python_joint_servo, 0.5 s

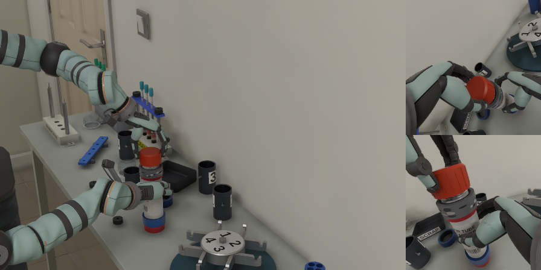R joints 8 12 -24 94 35 -34 67, 478 -39 936, 23 83 -50, 96 -27 0, 41, tips 14 13 105, 20 67 106, 3 66 105. L joints 67 22 -69 95 65 -101 110, 478 -32 1034, -1 -1 -100, -100 7 1, 45, tips 12 -12 105, 19 -71 105, 4 -70 105. Torso joints 385. Base. Camera 131 -1403 1712, 31 86 -41, 94 -34 -2
right.servo_j([0.145, 0.213, -0.424, 1.644, 0.603, -0.597, 1.169])
right.gripper.move(0.041)
right.move_thumb(0.014, 0.013, 0.105)
right.move_index(0.020, 0.067, 0.106)
right.move_middle(0.003, 0.066, 0.105)
left.servo_j([1.172, 0.390, -1.197, 1.651, 1.133, -1.768, 1.922])
left.gripper.move(0.045)
left.move_thumb(0.012, -0.012, 0.105)
left.move_index(0.019, -0.071, 0.105)
left.move_middle(0.004, -0.070, 0.105)
torso.move(0.385)
base.move(0.000, 0.000, 0.000)

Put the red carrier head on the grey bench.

right.servo_j([0.144, 0.211, -0.425, 1.638, 0.599, -0.593, 1.166])
right.gripper.move(0.026)
right.move_thumb(0.017, 0.055, 0.087)
right.move_index(0.018, 0.039, 0.097)
right.move_middle(0.003, 0.051, 0.101)
left.servo_j([1.199, 0.212, -1.168, 1.475, 1.351, -2.275, 2.604])
left.gripper.move(0.030)
left.move_thumb(0.017, -0.054, 0.088)
left.move_index(0.017, -0.043, 0.099)
left.move_middle(0.004, -0.053, 0.101)
